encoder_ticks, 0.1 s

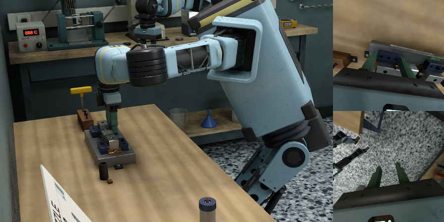R joints 136 55 -101 117 -77 90 -5, 442 -257 165, 0 -1 -100, 91 -42 0, 39. L joints 122 63 -104 120 -92 81 -92, 428 298 52, 0 0 -100, -51 86 0, 58. Torso joints 415. Base. Camera -73 1671 587, 21 -92 -32, -98 -21 -4
3598,2675,894,3375,1168,3073,1994,39,3434,2765,863,3416,998,2971,997,58,415,0,0,2048

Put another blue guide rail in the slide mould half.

3599,2675,894,3375,1168,3073,1994,39,3432,2765,862,3416,995,2969,998,71,415,0,0,2048
